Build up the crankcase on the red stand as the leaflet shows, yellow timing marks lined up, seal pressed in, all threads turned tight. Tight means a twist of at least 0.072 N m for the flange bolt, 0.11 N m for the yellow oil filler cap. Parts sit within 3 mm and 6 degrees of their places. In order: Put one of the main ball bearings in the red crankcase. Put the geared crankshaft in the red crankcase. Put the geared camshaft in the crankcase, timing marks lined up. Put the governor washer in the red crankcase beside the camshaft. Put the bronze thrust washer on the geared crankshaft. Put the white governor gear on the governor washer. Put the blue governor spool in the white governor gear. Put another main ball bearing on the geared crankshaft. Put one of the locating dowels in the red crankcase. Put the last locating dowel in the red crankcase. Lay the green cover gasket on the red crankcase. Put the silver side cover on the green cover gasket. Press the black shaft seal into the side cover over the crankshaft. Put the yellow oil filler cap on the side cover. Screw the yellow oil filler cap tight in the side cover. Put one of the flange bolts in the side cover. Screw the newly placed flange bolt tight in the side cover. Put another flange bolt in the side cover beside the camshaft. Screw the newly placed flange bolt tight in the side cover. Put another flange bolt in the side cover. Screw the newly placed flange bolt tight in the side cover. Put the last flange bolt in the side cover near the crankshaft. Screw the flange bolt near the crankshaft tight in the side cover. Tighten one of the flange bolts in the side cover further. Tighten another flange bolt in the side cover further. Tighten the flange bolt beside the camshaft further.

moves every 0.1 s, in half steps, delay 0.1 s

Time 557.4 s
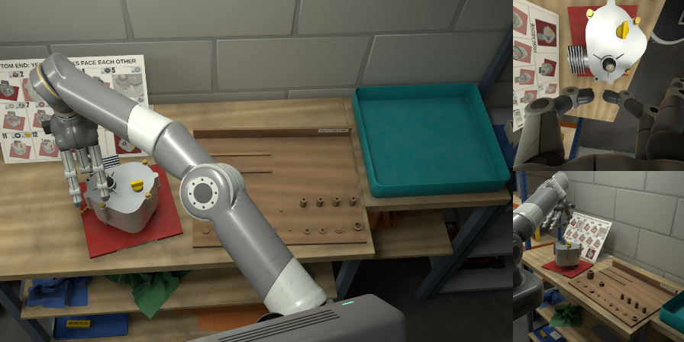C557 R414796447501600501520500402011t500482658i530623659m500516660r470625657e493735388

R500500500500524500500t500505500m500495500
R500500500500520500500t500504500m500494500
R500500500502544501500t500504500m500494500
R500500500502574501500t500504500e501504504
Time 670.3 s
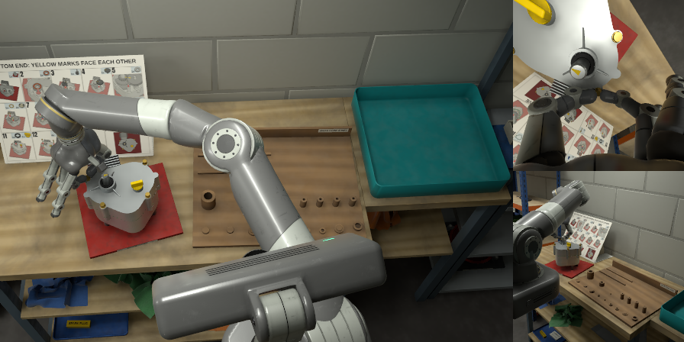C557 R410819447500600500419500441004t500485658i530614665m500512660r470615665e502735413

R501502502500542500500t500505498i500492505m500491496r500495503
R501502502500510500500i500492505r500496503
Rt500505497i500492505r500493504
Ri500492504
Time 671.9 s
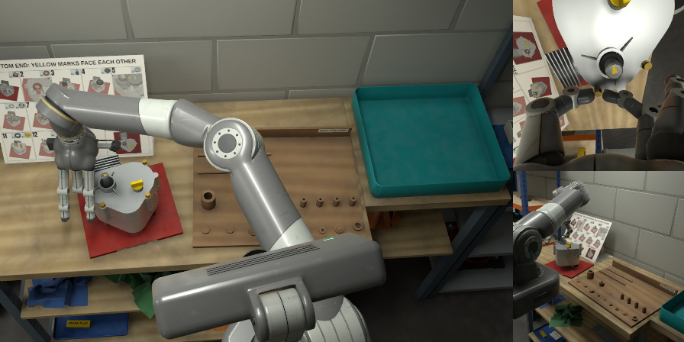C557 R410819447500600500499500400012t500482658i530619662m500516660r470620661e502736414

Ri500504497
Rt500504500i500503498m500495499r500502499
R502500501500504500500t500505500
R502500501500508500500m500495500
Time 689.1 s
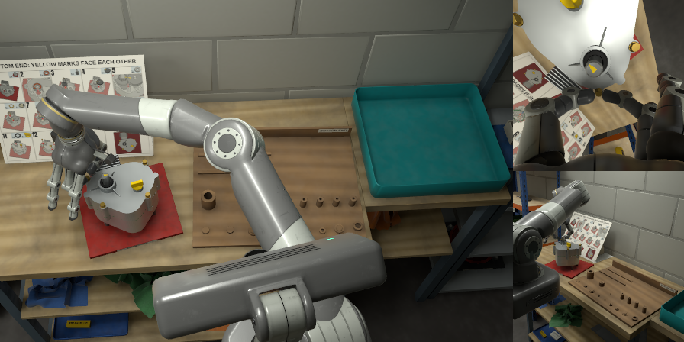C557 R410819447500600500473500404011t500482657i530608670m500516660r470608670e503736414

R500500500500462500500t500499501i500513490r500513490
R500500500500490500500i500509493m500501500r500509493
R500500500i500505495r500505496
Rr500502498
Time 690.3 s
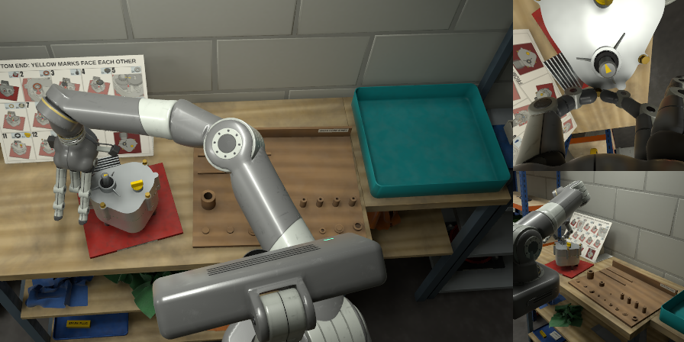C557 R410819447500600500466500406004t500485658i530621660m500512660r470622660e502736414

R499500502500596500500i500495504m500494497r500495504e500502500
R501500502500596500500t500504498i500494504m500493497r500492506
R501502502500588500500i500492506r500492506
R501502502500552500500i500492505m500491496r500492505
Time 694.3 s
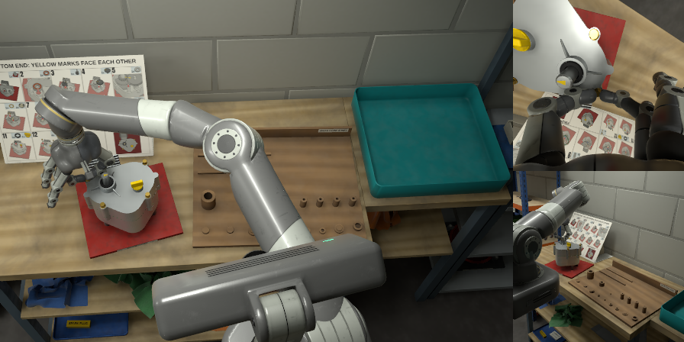C557 R410819447500600500408500462004t500485658i530598675m500512660r470596676e502735414

Ri500498501
hold
R503500505500496500500t500502499i500499500m500496498
R503500505500490500500t500499500i500501499m500499500
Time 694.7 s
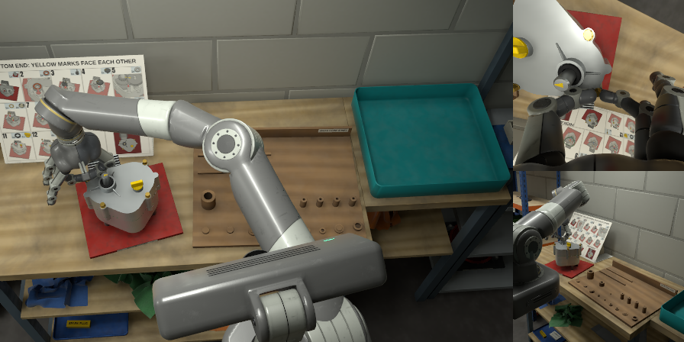C557 R410819447500600500407500463004t500485658i530595676m500512660r470595676e502735414

R503500505500468500500t500498500m500501500
R503500503500432500500t500497500m500503500
R502500501500410500500t500497500m500503500e503504503
R502502499500404500500
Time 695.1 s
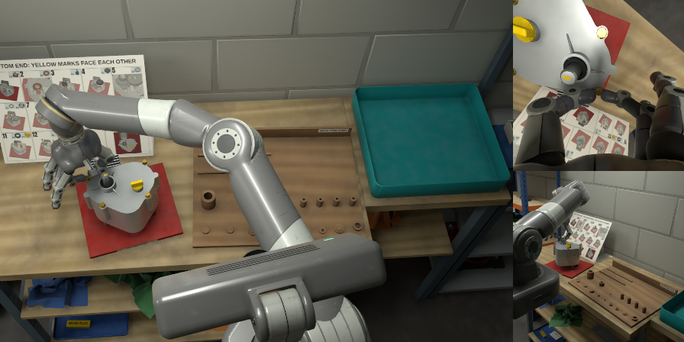C557 R410819447500600500426500432009t500483658i530596675m500515660r470595676e502735414

R501502498500404500500i500504499m500502500r500504498
R500500500500404500500i500513493r500516491e500502500
R500498500500416500500i500517490r500520489
R502500501500454500500i500516490r500520488
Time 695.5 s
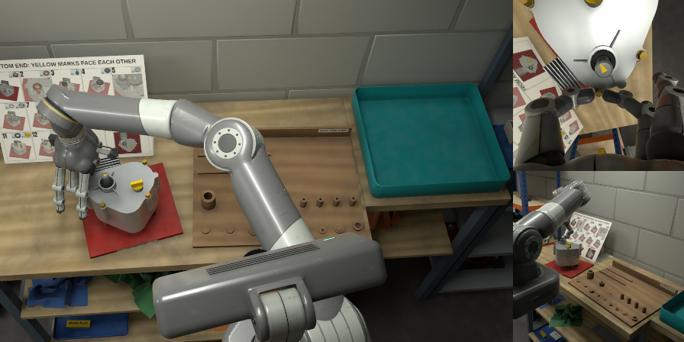C557 R410819447500600500491500400012t500482658i530605671m500517660r470604671e503736414

R500500500500486500500i500513490r500514489
Ri500510492r500508493
Ri500507494
R500500500500504500500t500505500i500505496m500494499r500506494
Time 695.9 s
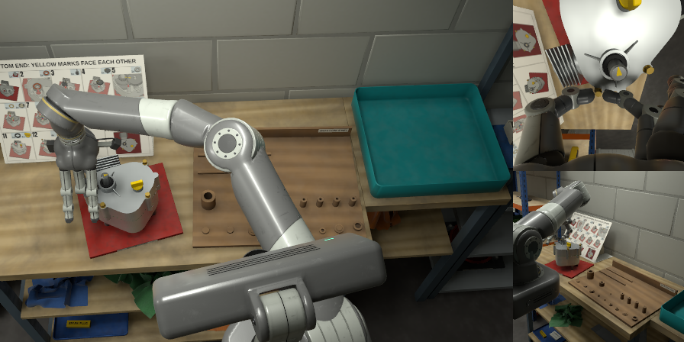C557 R410819447500600500504500400012t500481658i530621660m500517660r470618662e502736414

R501500498500508500500
R501500498500510500500m500495500
R500500500500510500500t500501500m500501500
R500500500500520500500t500501499i500499501m500497499r500505496
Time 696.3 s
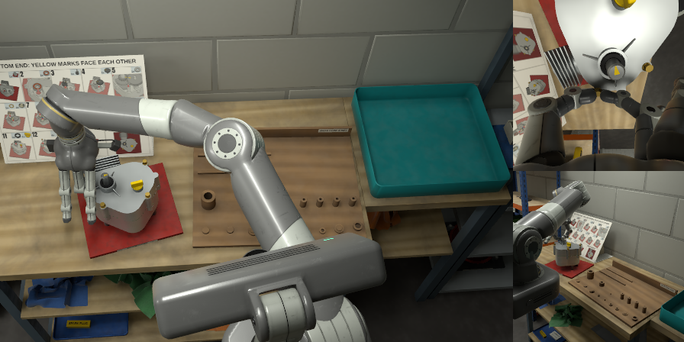C557 R410819447500600500498500400005t500485658i530625657m500513660r470619662e502735414

R500500500500552500500t500502498i500494505m500495497r500502498e501504502
R500500500500582500500i500493506r500499500
R502502501500592500500t500503499i500492506m500495498r500498502
R501502502500592500500t500503498i500492506m500494497r500498501e500500500
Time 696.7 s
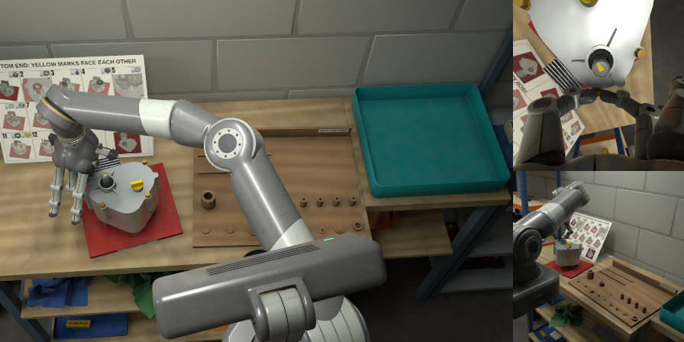C557 R410819447500600500454500411004t500485658i530619662m500512660r470616664e502735414

R501502502500594500500t500504498i500492506m500493497r500499501
R501502502500590500500i500492505r500498501e499504502
R501502502500556500500i500492505m500492496r500499501
R501502502500520500500t500505498i500492505m500491496r500497502
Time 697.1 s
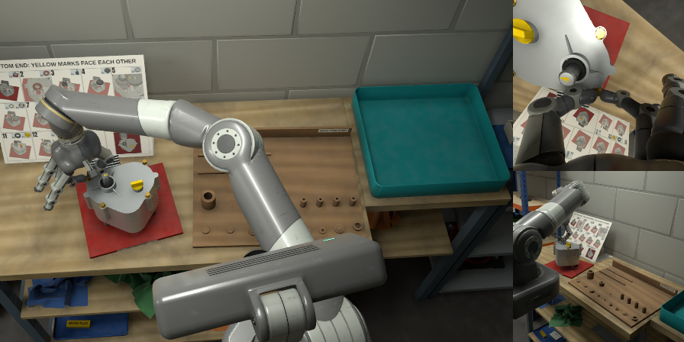C557 R410819447500600500409500459004t500485658i530609669m500512660r470612667e502736414

Ri500492505r500494504
Ri500492504r500496503
Rt500504498m500493497
R501500502500492500500t500501499i500501499m500497499r500501499
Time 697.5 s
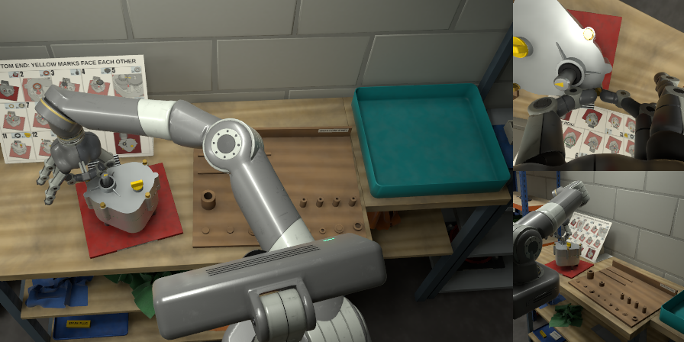C557 R410819447500600500407500463004t500485658i530599674m500512660r470608670e502736414

R501500502500484500500t500499500i500506497m500501500r500502498
R504500501500454500500t500498500m500502500
R504500501500422500500t500496500m500504500r500506496e499504504
R502500501500406500500r500506496
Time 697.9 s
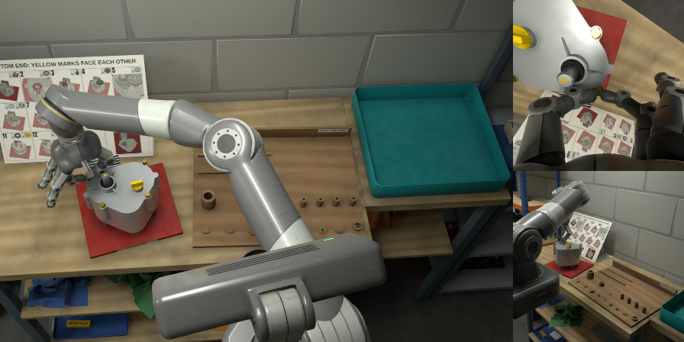C557 R410819447500600500420500440007t500484658i530603672m500514660r470605672e502736414

R500502500500404500500i500504498r500508494
R500500500500404500500i500512492r500509493
R501500498500404500500i500515490r500509493e499504502
R500500500500430500500i500514490r500514489
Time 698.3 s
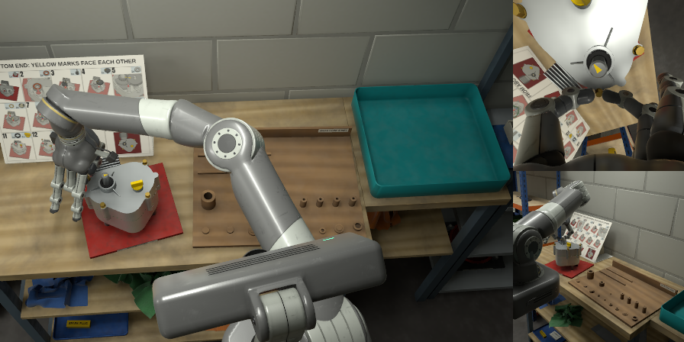C557 R410819447500600500481500402012t500481658i530611667m500516660r470609669e502736414

R500500500500470500500i500509493r500515488
Ri500505496r500511491
Ri500502498r500507494
Rt500501500i500502498m500499500
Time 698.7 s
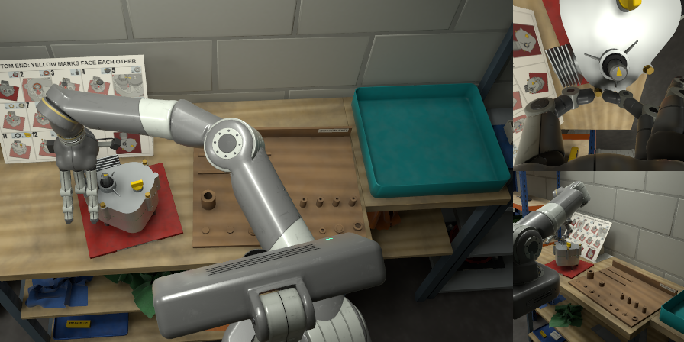C557 R410819447500600500504500400012t500481658i530623659m500516660r470623659e502736414

R500500500500504500500t500505500m500495500
R500500500500506500500
R500500500500508500500t500504500m500495500
R502500501500508500500t500499500m500499500
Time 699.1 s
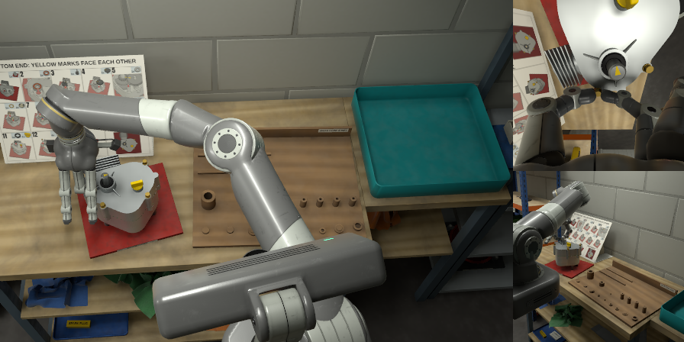C557 R410819447500600500501500400005t500485658i530624657m500513660r470624657e502736414

R500502500500532500500t500501499i500499501m500496498r500499500
R500502500500568500500t500502498i500494505m500495497r500496503e499504502
R499500502500588500500i500493506r500494505
R501502502500594500500t500503499i500493506m500495498r500493506
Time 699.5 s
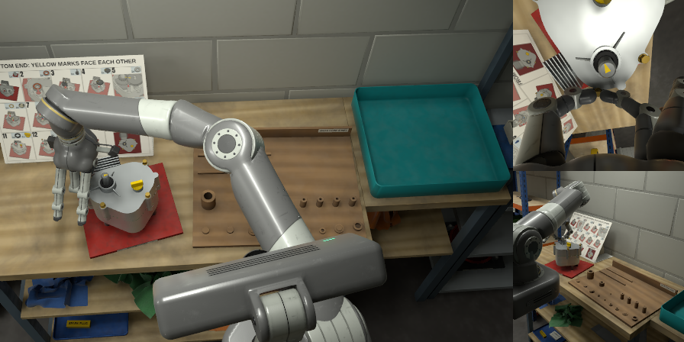C557 R410819447500600500465500406004t500485658i530621660m500512660r470622659e502736414

R501500502500596500500i500493506m500494497r500492506e502500501
R501500502500596500500t500503498i500494505m500493497r500492506
R501502502500580500500t500504498i500496503m500492496r500492505
R501502502500542500500i500497502m500491496r500492505
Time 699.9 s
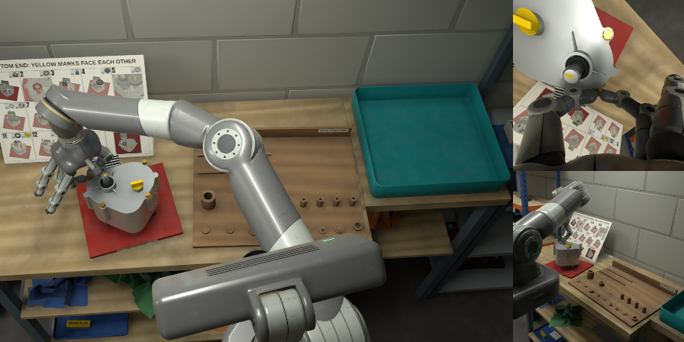C557 R410819447500600500412500453004t500485658i530614666m500512660r470612667e502735413

Rt500505497i500497502m500490495r500492505
Ri500498501r500492505
Rr500492505
R501500502500496500500t500503498i500502499m500494497r500497501
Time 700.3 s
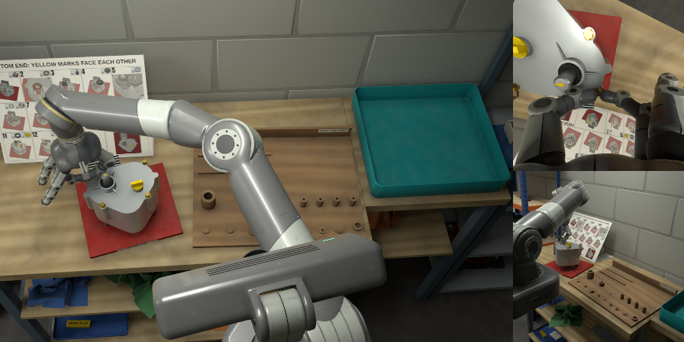C557 R410819447500600500407500463004t500485658i530606672m500512660r470602673e502735413

R501500502500492500500t500501500m500499500r500503498
R501500502500474500500t500499500m500501500r500506497e503506503
R503500503500438500500t500497500m500503500
R502500501500412500500t500496500m500503500r500502499
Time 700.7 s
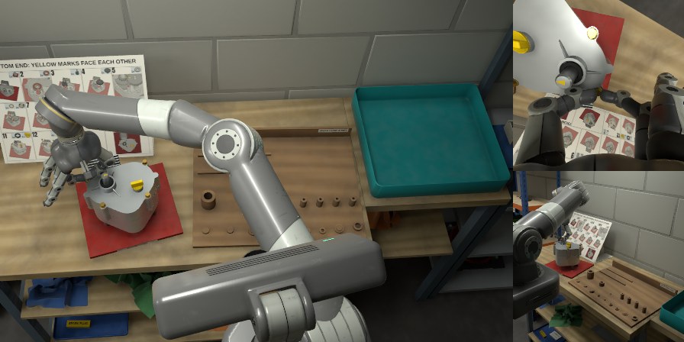C557 R410819447500600500414500449005t500485658i530607671m500513660r470605672e502736414

R502500499500404500500m500502500e501502502
R501500498500404500500i500501499
R500502500500406500500i500508494m500501500r500508495
R500500500500412500500i500511492r500513491
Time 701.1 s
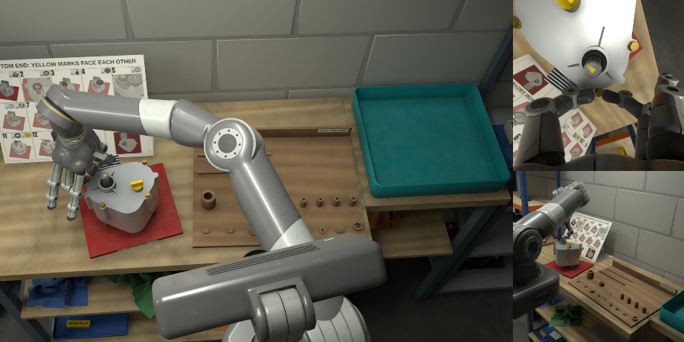C557 R410819447500600500470500404011t500482658i530606671m500516660r470606671e502736414

R500500500500446500500i500510493r500513490e504504501
R500500500500482500500i500513489r500511491
Ri500509492
Ri500509493r500505496
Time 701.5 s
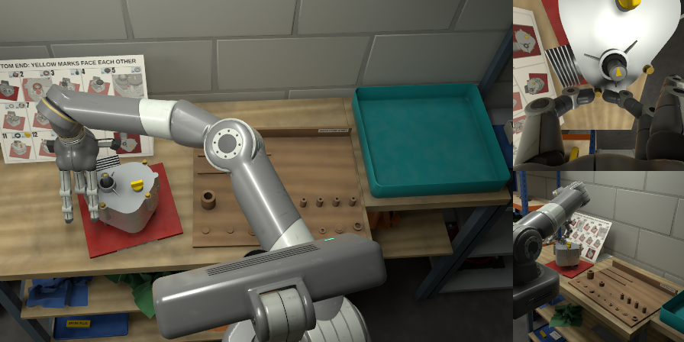C557 R410819447500600500504500400012t500482657i530617663m500517660r470621660e502736414

Rt500504501m500495500
hold
R500498500500502500500t500505500m500495500
R500498500500506500500t500505500m500500499
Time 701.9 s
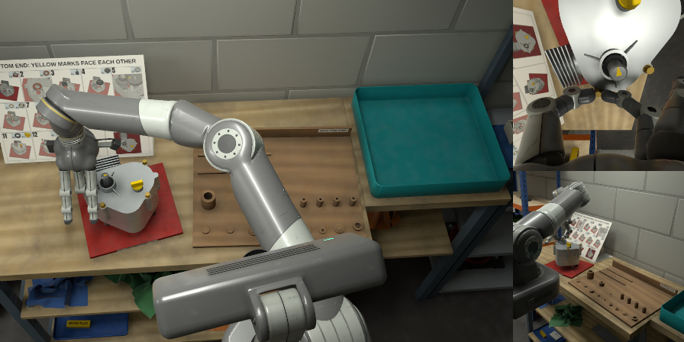C557 R410819447500600500503500400006t500484658i530624657m500513661r470625657e502736414

R500500500500514500500t500500499i500499501m500497498r500499501
R501502498500546500500t500501498i500495504m500494497r500496503
R501502498500580500500i500493506r500494505
R500500500500594500500t500502498i500492506r500493506e504502501
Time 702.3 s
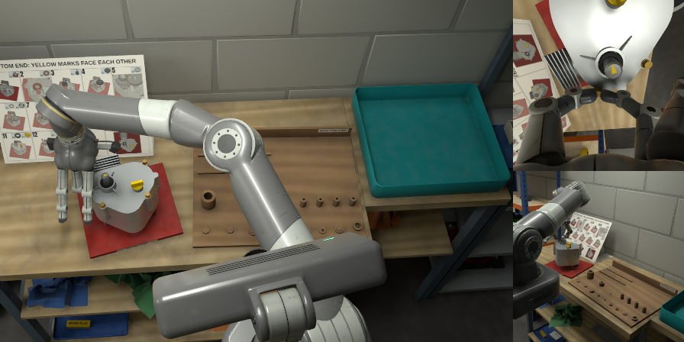C557 R410819447500600500477500403004t500485658i530622659m500512660r470622659e502735414

R499500502500596500500i500493505r500492506
R499502502500596500500t500503498i500493505m500495498r500493505
R501500502500596500500i500494504m500493497r500494504e501502502
R501500502500568500500t500504498i500493505r500493505
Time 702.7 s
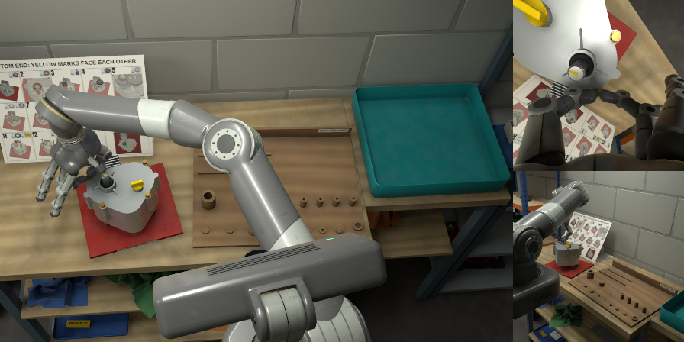C557 R410819447500600500417500444004t500485658i530613666m500512660r470613666e502736414

R501502502500526500500i500493505m500492496r500492505
Rt500505497i500492505m500491495r500492505
R501502502500500500500i500492505r500494504
Ri500493504r500494503
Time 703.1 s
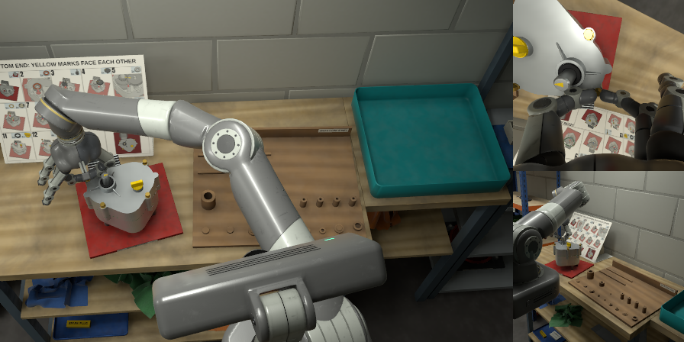C557 R410819447500600500407500463004t500485658i530604672m500512660r470604672e502736414

Rt500504498m500492496r500496502
R501500502500494500500t500502499i500500499m500496498r500500499
R503500503500488500500t500499500i500504498m500501500r500504498
R503500503500460500500t500498500m500502500
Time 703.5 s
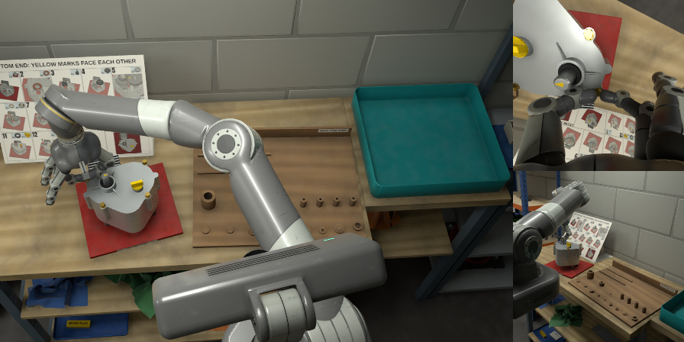C557 R410819447500600500408500461004t500485658i530599674m500512660r470600674e502736414

R501500502500426500500t500496500m500503500
R500500500500408500500t500497500m500502500e502504501
R501500498500404500500
R502500499500404500500i500506496m500501500r500506496
